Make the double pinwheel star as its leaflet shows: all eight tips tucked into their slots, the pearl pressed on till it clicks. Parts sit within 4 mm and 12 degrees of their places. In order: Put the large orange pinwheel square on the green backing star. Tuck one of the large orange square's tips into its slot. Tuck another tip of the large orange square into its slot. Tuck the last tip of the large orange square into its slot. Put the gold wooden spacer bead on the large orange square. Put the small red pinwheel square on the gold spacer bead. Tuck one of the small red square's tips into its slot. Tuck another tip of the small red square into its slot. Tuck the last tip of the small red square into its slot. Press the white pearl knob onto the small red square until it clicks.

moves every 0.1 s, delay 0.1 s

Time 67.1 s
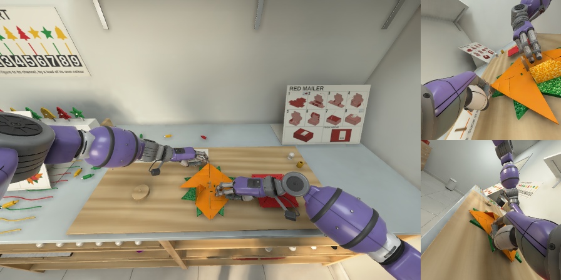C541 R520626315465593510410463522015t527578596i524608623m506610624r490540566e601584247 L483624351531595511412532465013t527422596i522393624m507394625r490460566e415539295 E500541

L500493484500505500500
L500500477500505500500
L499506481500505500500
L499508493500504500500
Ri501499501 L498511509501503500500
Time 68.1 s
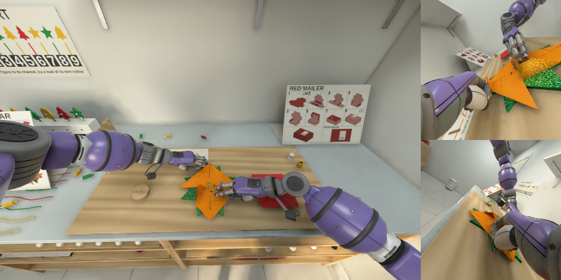C541 R520626315465593510410463522016t527578596i524608623m506610624r490540566e601584247 L482626347532594511409534475013t527422596i523394624m507394625r490460566e413542293 E500541

L502495493496500500500
L501489496492500500500
L500486495489503499500
L500484493487506499500e508486505
L499487490487507499500e505493503
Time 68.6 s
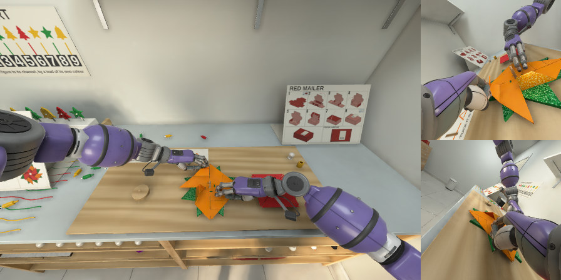C541 R520626315465593511410463522016t527578596i524608623m506610624r490540566e601584247 L482622343533595499409531472013t527422596i521394624m507394625r490460566e413537294 E500541

Ri500499501 L500490488489506498500e502498501
L500493486490506498500e500502500
L500496485491506498500e499504499
L500500485494506498500e497506498
L501501488499505498500e495506497
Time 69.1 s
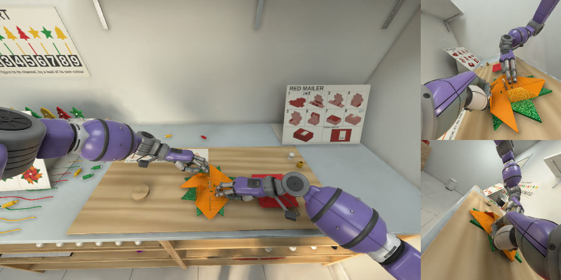C541 R520626315465593511410463522016t527578596i524608623m506610624r490540566e601584247 L482617335534591478407529477013t527422596i523393624m507394625r490460566e414536294 E500541

L500505490504504499500e492506495
L500506494508502500500e490505493
L500508497510500500500
L500510500512500500500
L500508502511500501500
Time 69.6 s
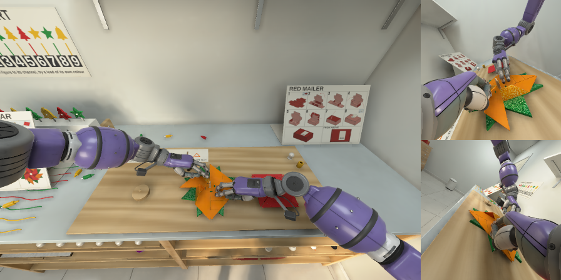C541 R520626315465593511410463522016t527578596i524608623m506610624r490540566e601584247 L482620332535593487407533484014t527422596i524393624m506392625r490460566e409539291 E500541

L500505504509500501500
L500501506506500501500
L499502506504500501500m500501500
L500501507
L500502506
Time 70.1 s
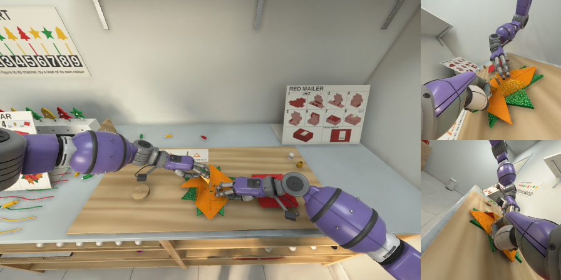C541 R520626315465593511410463522016t527578596i524608623m506610624r490540566e601584248 L482621334535594499407534489014t527422596i526392624m506394625r490460566e406541289 E500541

L500501505
hold
hold
hold
R499501499 L500502501502498501500
R497496499 L500503498503498501500
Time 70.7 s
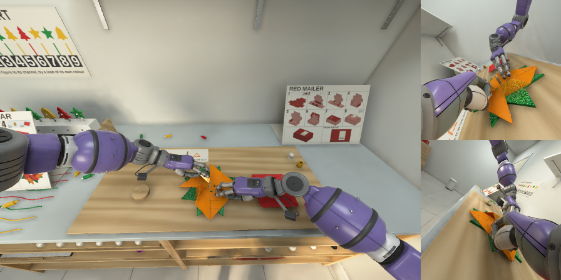C541 R520626316465593511410463522016t527578596i524609623m506610624r490540566e601584248 L482621335535594499407534490014t527422596i527392624m506394625r490460566e407541290 E500541

R497486499m501494502 L500505498503499501500
R499477497i500498501m501500501 L500507499503499501500
R497474481501502499500m500503500 L500508498
R494480462502504500500 L500509498501500502500m501501501
R491492447503505500500m500501499 L500507499501500502500i498505502m502503501
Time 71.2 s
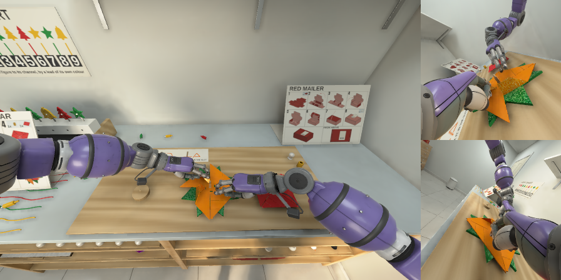C541 R519618312467594511409466523012t527578596i524606624m506605626r490540566e604580247 L482622334535593504407536490016t527422596i526390623m505392624r490460566e405542287 E500541

R491504443503504500500 Lm502504501
R492512453502503501500
R496516471
R499514486 L500506500i499505502
R500510494500500500500
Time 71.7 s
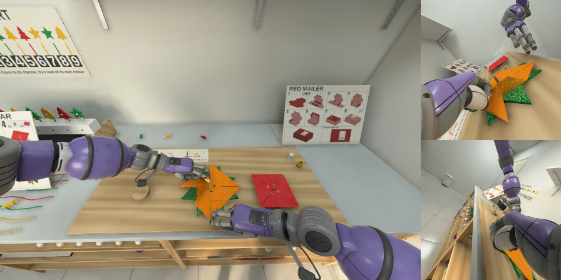C541 R515620288468593517411464528012t527578596i524606624m506606625r490540566e611576230 L482623334536593506407536491016t527422596i526390623m504391625r490460566e404543287 E500541

hold
hold
hold
Li498504502
R500502501
R498511502501500499500
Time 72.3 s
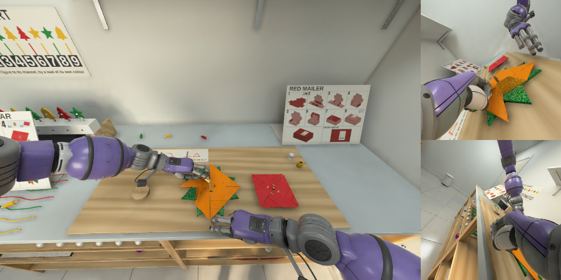C541 R515622286468593517411464528012t527578596i524606624m506606625r490540566e611577229 L482623334536593506407536491016t527422596i526390623m504391624r490460566e404543287 E500541

R496518504502501499500
R497514506
R499504508
R501496507501500500500
R501492505502499500500 Li498503501m502504501
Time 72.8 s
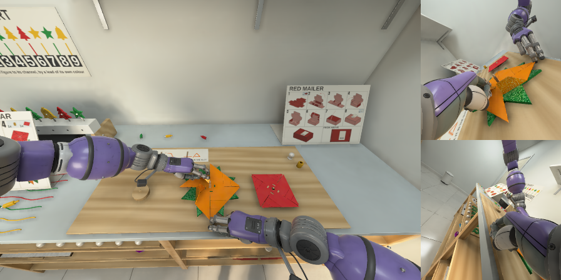C541 R514627289469593519411464528013t527578596i524606624m506606625r490540566e608580229 L482623334536593506407536491016t527422596i526391623m504391624r490460566e404543287 E500541

R502488510502494499500
R503487517501488499500
R504493527500486499500
R504500534499485499500 Li498502501m503505501
R503504530499484499500
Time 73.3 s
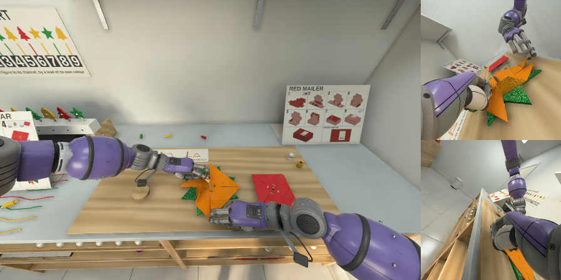C541 R515622295467593517407465514012t527578596i524606624m508606625r490540566e609577239 L482623334536593506407536491015t527422596i526391623m504392624r490460566e404543287 E500541

R502506518499486499500 Li498502501
R502509499498491499500
R502512483497497499500
R501510488497500500500
R500504502
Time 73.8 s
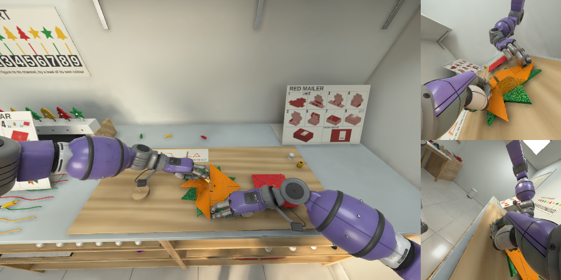C541 R516626300466594507406466496013t527578596i524606624m506607625r490540566e604580247 L482623334536593506407536491016t527422596i526390623m504391624r490460566e404543287 E500541

R499501510
R498500511501500499500
R499495507504500500500
R500490505507500500500
R501486506511501500500
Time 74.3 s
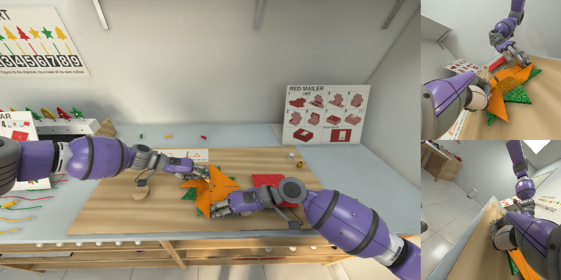C541 R516626302465593508406466495012t527578596i524606624m507606625r490540566e603581248 L482623334536593506407536491016t527422596i526390623m504391624r490460566e404543287 E500541

R501485510513502500500
R501488513512502501500
R501491515511501501500
R501495517509501501500
R501497519508502501500
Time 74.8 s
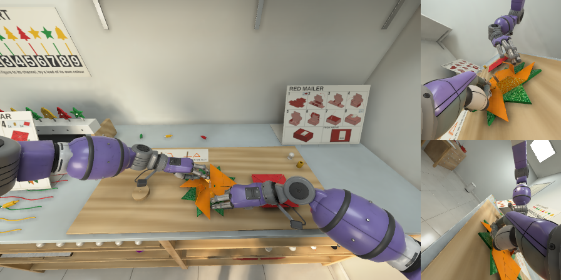C541 R516620308465590528406467490013t527578596i524606624m507607625r490540566e605579246 L482623334536593506407536491016t527422596i526390623m504391624r490460566e404543287 E500541

R500498519506502500500 Lm502506501
R500500516502501500500
R500504511496501500500
R500507508492501500500
R499509504489500500500
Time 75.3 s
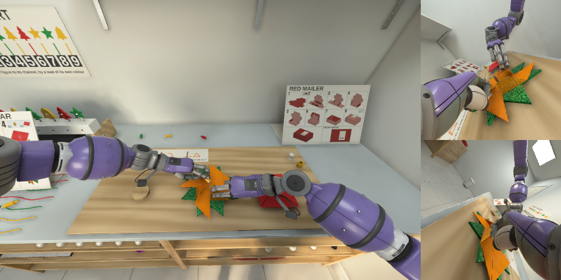C541 R517619317465587534406467490013t527578596i524606624m506607625r490540566e603581249 L482623334536593506407536491016t527422596i526390623m504391624r490460566e404543287 E500541

R500509501488500499500
R500506498489500499500
R500503496491500499500
R500503494493500499500m502498501 Lm502506502
R500503494495499499500
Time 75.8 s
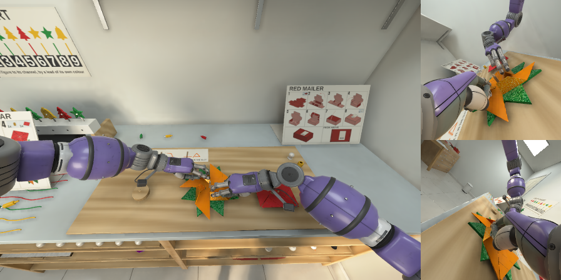C541 R517621317465592518406465497014t527578596i524606624m504608624r490540566e600582254 L482623334536593506407536491016t527422596i526390623m504391624r490460566e404543287 E500541

R500503494
R499502495
hold
hold
hold
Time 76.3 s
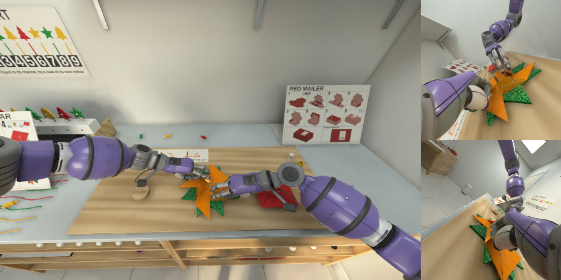C541 R517621315465593514406465499014t527578596i524606624m502608625r490540566e600581253 L482623334536593506407536491016t527422596i527390623m504392625r490460566e404543287 E500541

R499504501
R498503504
R498494504
R500483502499502499500i499500500
R506481500498514500500e517487491
R512487498498526501500
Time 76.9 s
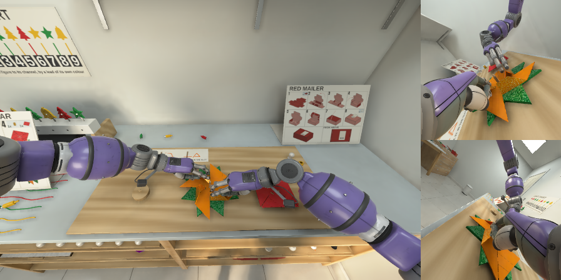C541 R516618316465593513406465499013t527578596i524606624m506606625r490540566e600581255 L482623334536593506407536491016t527422596i526390623m503392625r490460566e404543287 E500541

R514494496498532502500
R514499496497534503500 Lm503505501
R513501497497534504500e503511463
R513501497497534504500e488527458
R514502498497535503500
